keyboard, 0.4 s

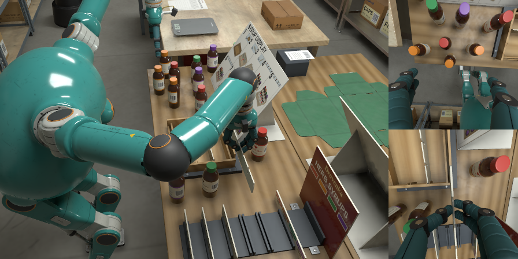R 144 711 715, 8 100 3, 98 -8 16, 0, tips 0 -8 145, 12 7 146, -12 8 146. L -133 621 1163, 0 100 0, 17 0 -99, 126, tips 0 75 145, 12 -74 147, -12 -74 147. Base. Camera 856, 1 67 74, 100 -1 0

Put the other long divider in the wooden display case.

R> a45 f2 w78
